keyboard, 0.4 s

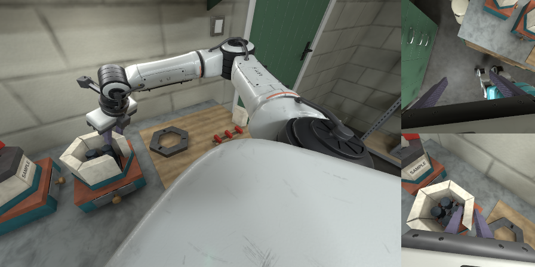R -308 366 398, -44 87 24, 48 0 88, 35. L -391 93 -228, 0 100 0, 47 0 88, 128. Base. Head -62 41. Camera 1349, 0 66 75, 100 0 0

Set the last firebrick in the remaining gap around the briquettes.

R> r6 x2
